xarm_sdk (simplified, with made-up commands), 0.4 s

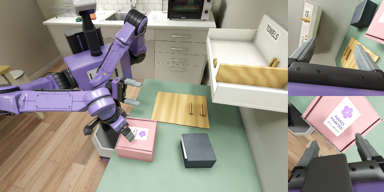R 495 -100 916, -4 24 -97, 99 16 0, 92. L 407 35 974, 84 54 -7, 4 -19 -98, 94. Base. Camera 838 -204 1418, -62 39 -68, 58 82 -6
right.set_servo_cartesian([495.0, -100.1, 915.6, 179.8, -14.1, 99.0])
right.set_gripper_position(830)
left.set_servo_cartesian([407.0, 34.7, 974.0, -94.2, -10.5, -56.6])
left.set_gripper_position(849)
base.move(0.0, 0.0, 0.0)

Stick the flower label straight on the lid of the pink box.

right.set_servo_cartesian([506.5, -153.0, 942.7, 179.8, -13.9, 99.1])
right.set_gripper_position(850)
left.set_servo_cartesian([398.6, 52.2, 990.0, -92.6, -10.7, -53.9])
